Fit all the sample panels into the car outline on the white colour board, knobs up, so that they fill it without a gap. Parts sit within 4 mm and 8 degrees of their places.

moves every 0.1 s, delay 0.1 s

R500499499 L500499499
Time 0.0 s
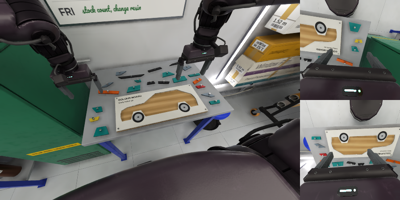C553 R545576336500600500404500472110e594497278 L432588320500600500404500471110e401504251

R500497499 L500497499
R500491498e498491502 L500491498e501492502
R500482498e498482502 L500482498e501483502
R500476498e497477502 L500476498e501479502
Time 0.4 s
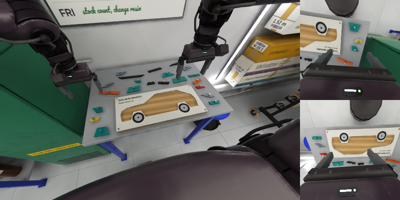C553 R545575336500600500404500472110e594498277 L432587320500600500404500471110e402505251

R500474498e496477502 L500475498e502479502
R499475499e496478502 L499475499e502479502
R499478499e497479503 L499478499e502480502
R500481499e498480503 L500481499e501481503
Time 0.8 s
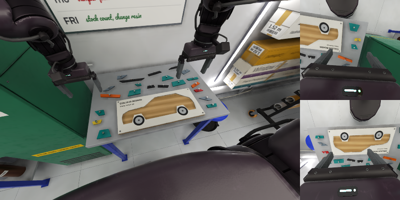C553 R545574336500600500404500472110e593496277 L432586320500600500404500471110e402504251

R500482499e499480503 L500482499e501481503
R500486498e500482504 L500486499e500483504
R500493498 Le500491503
hold
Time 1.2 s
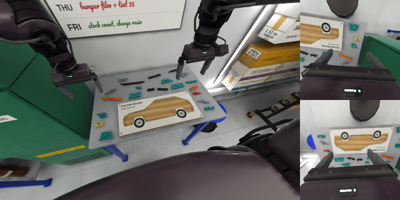C553 R545576336500600500404500472110e594497277 L432588320500600500404500471110e402505251

hold
hold
hold
hold
R501498499
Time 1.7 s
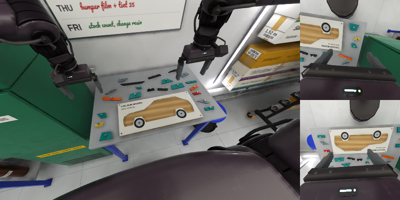C553 R545576336500600500404500472110e594497277 L432588320500600500404500471110e401504251

R505497502501501501500
R510495507503503502500
R517493511504505503500
R524491513504506503500
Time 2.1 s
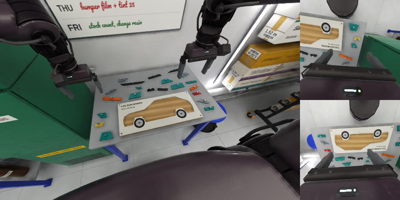C553 R547575338498600502404499474110e596498277 L432588320500600500404500471110e402504251

R530489515505507504500e512504490
R536489517506508505500e515506487 L500499498
R542490517507509505500e518511487
R547493516507510505500e520514487
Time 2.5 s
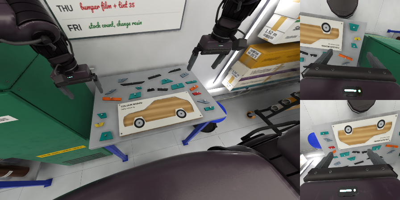C553 R560571346492599510402494484110e602501271 L432588320500600500404500471110e401504251

R552497515507510506500e521517486
R557501512507511506500
R559507509506511506500
R559515506504510506500
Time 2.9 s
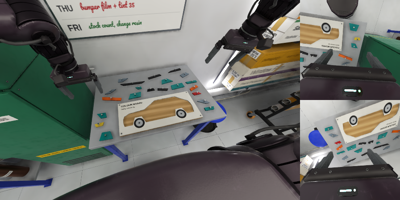C553 R586570353484596523401484500110e615512263 L432588320500600500404500471110e401504251

R557524503503510506500
R553532500502509505500e518534495
R547540498501507505500e516536499
R540547497499506504500e513537503
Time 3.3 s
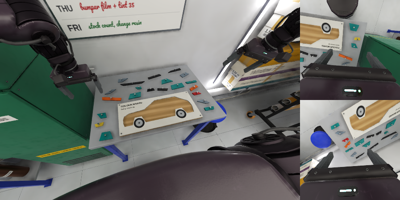C553 R610582355478593529404474512110e623526260 L431588320500600500404500471110e401504251

R531553496498504503500e510537509
R522556496497501502500e507538513
R514556497496499501500e504538516
R506555498495497500500e500534521
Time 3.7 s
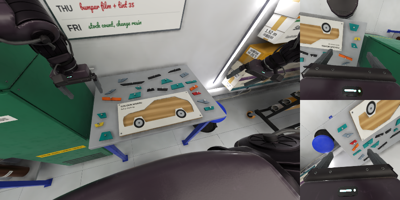C553 R623606355474593526406469517110e626542264 L431588320500600500404500471110e401504251

R500552500495495499500e497530525
R496548501495493497500
R494541503495492496500
R493536503495491494500e489520528 Le502500502
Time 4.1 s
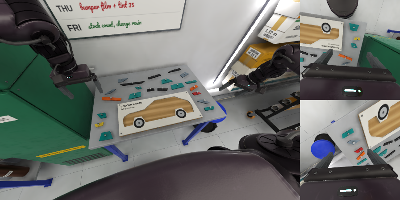C553 R623628356474595516405472511110e624554274 L431588320500600500404500471110e401504251

R493528505495490493500e488514528
R494519508496490493500e486508529
R497515507497491493500e487506526
R499510507497491492500e486503523
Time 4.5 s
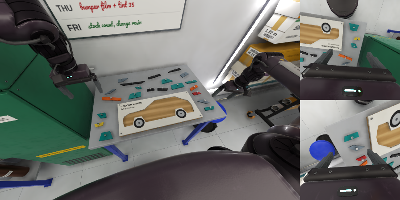C553 R621640359482598506402482498110e619558284 L431588320500600500404500471110e401504251

R500506507498491492500e487502521
R501501508499492492500e488500518
R502499507498494493500e487499519
R502497506499495494500e490499516
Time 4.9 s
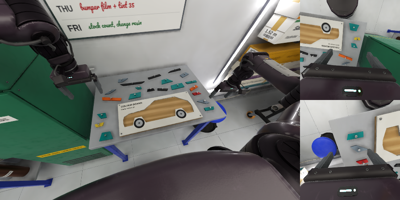C553 R622644363493600501401493486110e614558292 L431589320500600500404500471110e401505251

R502496505500496495500e493498512
R502497502500497496500
R501497501500498498500
hold
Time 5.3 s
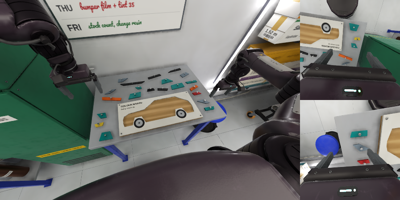C553 R623642365500600500402500481110e613556294 L431588320500600500404500471110e401504251

hold
hold
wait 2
R498498497
hold
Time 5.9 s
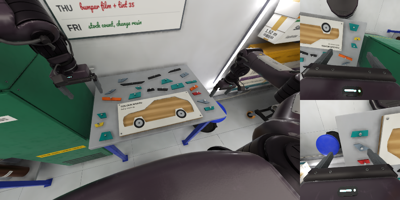C553 R623642365500600500402500480110e612556294 L431588320500600500404500471110e401504251

hold
R499499498500500500460 L499501499500500500460
R498501496500497499460 L497509501500500500460
R496503494500494499460 L494520503500501500460
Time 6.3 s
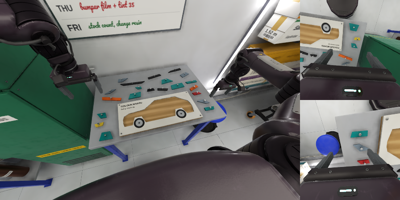C553 R622642365500600500402500478110e613556293 L431589320500600500404500471110e401505252

R495506492500492500500 L491534506
R493509489500490500500 L488545509501501499500
R492511488500489500460 L487552511501502499460e489535521
R492511488500489500460 L486556512501502500460e489542523
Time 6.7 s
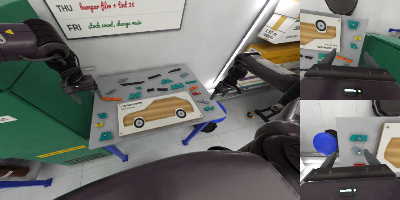C553 R620646361500600500406500465074e615557290 L427608324500600500404500473073e397515258

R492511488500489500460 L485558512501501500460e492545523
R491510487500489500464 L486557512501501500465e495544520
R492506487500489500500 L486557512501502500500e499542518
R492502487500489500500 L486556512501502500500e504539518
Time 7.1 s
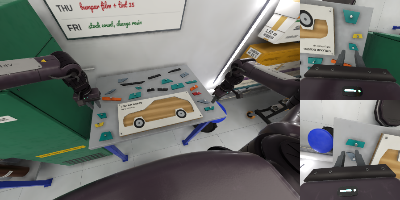C553 R617651356501600500414501449024e618557286 L421634330500600500403500475023e394534266

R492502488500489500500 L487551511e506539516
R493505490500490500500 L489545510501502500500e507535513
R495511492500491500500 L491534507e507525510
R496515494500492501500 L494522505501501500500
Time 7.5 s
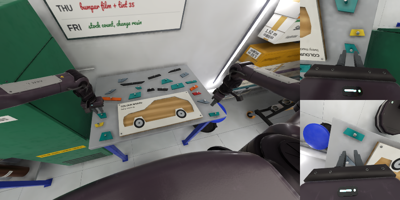C553 R614653352501600500422501438024e620557283 L416652334500600500403500478023e396546271

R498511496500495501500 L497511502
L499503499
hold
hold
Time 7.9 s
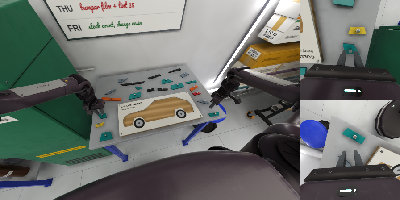C553 R614658351500600500426500433024e619558284 L415657335500600500402500478023e397550272

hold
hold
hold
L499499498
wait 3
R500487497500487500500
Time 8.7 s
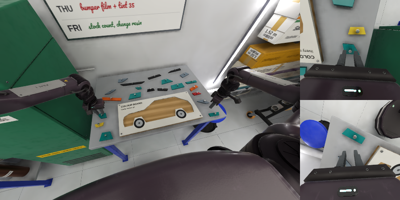C553 R614658352500600500426500433024e619558284 L415657335500600500402500478023e397550272

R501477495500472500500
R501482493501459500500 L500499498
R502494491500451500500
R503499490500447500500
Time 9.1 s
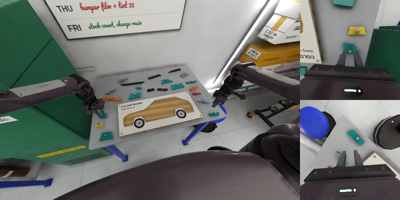C553 R614651350500600500465500406024e621556280 L415657335500600500402500478023e397550272

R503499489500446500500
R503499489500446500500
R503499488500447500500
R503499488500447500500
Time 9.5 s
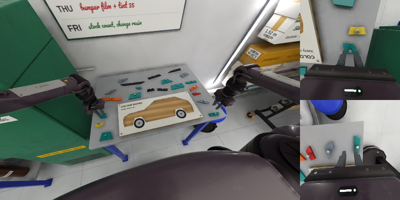C553 R616651345500600500544500410024e623555276 L415657335500600500402500478023e397550272

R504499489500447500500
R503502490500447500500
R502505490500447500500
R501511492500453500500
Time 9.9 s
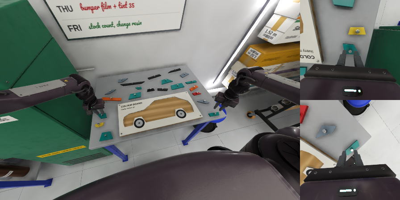C553 R618652341501600500595500469024e625554272 L415657335500600500402500478023e397550272

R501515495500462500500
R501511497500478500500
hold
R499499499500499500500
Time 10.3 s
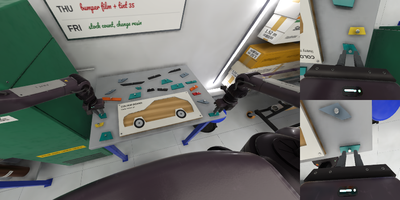C553 R618658340500600500599500515024e624555273 L415657335500600500402500478023e397550272

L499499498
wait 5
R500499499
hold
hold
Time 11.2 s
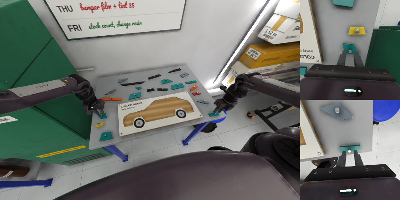C553 R619658340500600500599500516024e624555273 L415657335500600500402500478023e397550272

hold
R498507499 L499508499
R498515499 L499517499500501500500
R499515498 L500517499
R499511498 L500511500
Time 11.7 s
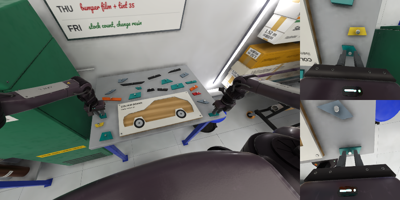C553 R618663340500600500599500516024e623556275 L415663335500600500402500479023e398554273

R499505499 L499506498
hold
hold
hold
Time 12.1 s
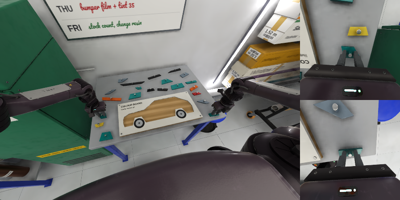C553 R618664340500600500599500516024e623557276 L415664335500600500402500479023e398555274

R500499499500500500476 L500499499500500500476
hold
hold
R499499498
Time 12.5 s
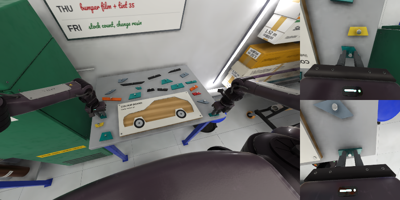C553 R618664340500600500599500516024e623557276 L415664335500600500402500479023e398555274

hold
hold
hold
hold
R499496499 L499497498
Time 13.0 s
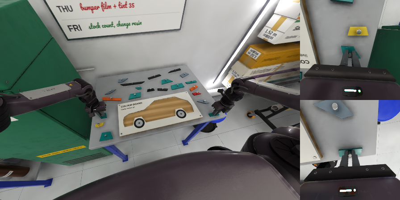C553 R618664340500600500599500516010e623557276 L415664335500600500402500479010e398555274

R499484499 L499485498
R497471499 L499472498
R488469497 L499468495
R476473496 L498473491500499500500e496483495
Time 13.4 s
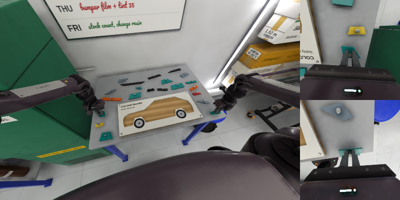C553 R616655339500600500599500516010e624554272 L415655335500600500402500479010e395549271

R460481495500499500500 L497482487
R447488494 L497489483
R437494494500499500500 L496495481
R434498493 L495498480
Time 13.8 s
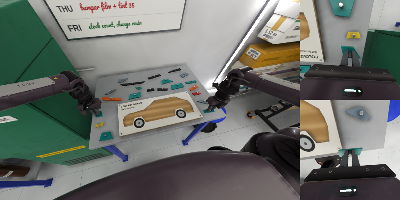C553 R595649338501600500599499517010e624555274 L414649329500600500402500478010e391545266

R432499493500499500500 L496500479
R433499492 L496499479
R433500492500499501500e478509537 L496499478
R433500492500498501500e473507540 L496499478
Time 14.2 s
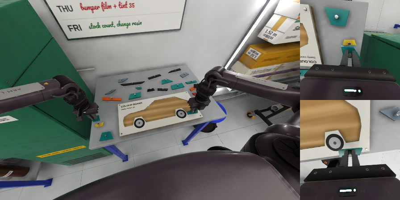C553 R565649334500600500598500518010e617559287 L412649320500600500402500478010e386544259

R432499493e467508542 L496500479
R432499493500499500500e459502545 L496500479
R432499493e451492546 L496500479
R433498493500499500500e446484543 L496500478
